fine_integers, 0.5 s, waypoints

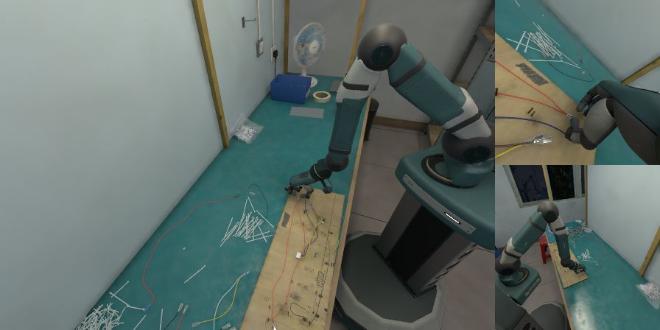R 387 -258 21, 1 2 -100, 74 -68 -1, 7, tips 18 31 106, 18 63 108, 6 43 74. Camera 731 270 775, -20 -71 -68, -94 34 -8
38663,-25770,2069,-28613,-12555,-342,720,1779,3090,10640,1777,6303,10784,646,4318,7377

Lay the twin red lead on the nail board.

40982,-27953,9536,-29972,-13202,-1543,2626,1572,1793,10697,1576,7605,10784,644,4328,7435
